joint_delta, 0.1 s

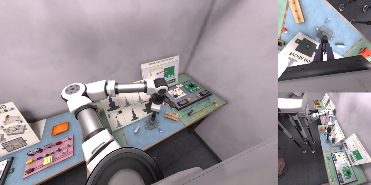R joints -28 94 88 131 86 89 -158, 530 -218 165, 0 1 -100, -83 56 0, 12. Torso joints 668. Base. Camera 247 -24 681, 67 -21 -71, -30 -95 0

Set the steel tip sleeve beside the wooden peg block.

R499513470497471514501488 B500500500
